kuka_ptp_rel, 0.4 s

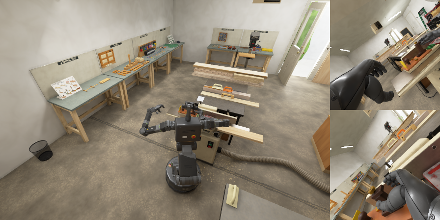R joints 56 66 -78 126 149 58 9, 536 -227 949, 78 63 -6, 63 -78 0, 57, tips 15 11 125, 21 83 126, 4 83 126, -12 84 122, -28 85 109. L joints 19 63 6 112 106 -49 -32, 484 285 1011, 43 -45 -78, -54 56 -62, 58, tips 15 -10 124, 21 -83 125, 4 -83 125, -13 -83 121, -27 -86 109. Torso joints 229. Base. Camera -1254 297 2289, 80 -2 -59, -4 -100 -1

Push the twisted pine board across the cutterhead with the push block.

R: PTP_REL {A1 0.88, A2 -9.08, A3 0.15, A4 -8.09, A5 0.32, A6 -0.01, A7 -2.04}
R: GRIP(45.6)
R: SET_thumb({thumb_x -0.1, thumb_y 7.3, thumb_z 0.0})
R: SET_index({index_x 0.0, index_y -8.0, index_z 0.0})
R: SET_middle({middle_x 0.0, middle_y -9.0, middle_z 0.0})
R: SET_ring({ring_x 0.0, ring_y -7.8, ring_z 0.0})
R: SET_little({little_x 0.1, little_y -8.0, little_z 0.0})
L: GRIP(57.8)
